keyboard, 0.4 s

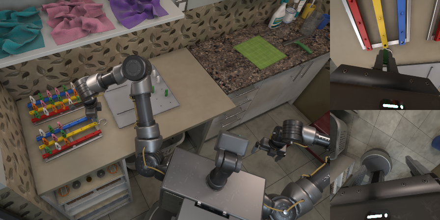R 571 1095 519, 0 100 0, 94 0 -34, 110. L -304 1048 684, 0 100 0, -14 0 99, 11. Base. Camera 1977, 4 81 58, 100 -6 0

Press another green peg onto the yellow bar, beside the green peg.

L> a67 r3 s40 q16 x11
